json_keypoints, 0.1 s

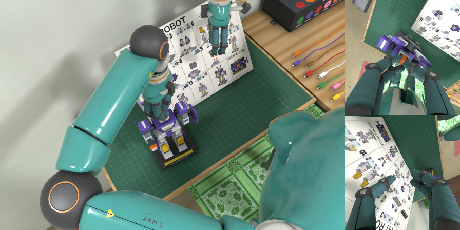R 482 -124 233, -3 16 -99, -81 57 12, 34, tips 0 -26 146, 12 25 147, -12 25 146. L 425 132 251, -1 6 -100, 28 -96 -6, 0, tips 0 9 145, 12 -11 147, -12 -3 144. Base. Camera 92 311 898, 41 -25 -88, -69 -72 -12
{"right": {"points": [485.3, -143.2, 351.3, 503.7, -139.6, 229.7, 459.8, -108.8, 236.0], "thumb": [0.0, -26.2, 145.6], "index": [11.5, 25.3, 146.8], "middle": [-11.5, 24.5, 146.4]}, "left": {"points": [425.9, 125.3, 370.4, 427.7, 122.8, 250.1, 422.2, 142.0, 251.3], "thumb": [0.0, 9.2, 144.9], "index": [11.5, -11.1, 147.5], "middle": [-11.5, -2.5, 143.9]}, "base": [0.0, 0.0, 0.000]}

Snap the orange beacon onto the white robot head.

{"right": {"points": [485.3, -143.2, 350.8, 503.5, -139.6, 229.2, 459.8, -108.9, 235.5], "thumb": [0.0, -25.3, 144.9], "index": [11.5, 25.7, 146.9], "middle": [-11.5, 24.7, 146.6]}, "left": {"points": [426.1, 125.4, 367.4, 427.8, 123.0, 247.0, 422.2, 142.1, 248.2], "thumb": [0.0, -0.8, 140.4], "index": [11.5, 4.4, 141.0], "middle": [-11.5, 0.3, 142.7]}, "base": [-0.1, 0.1, 0.000]}
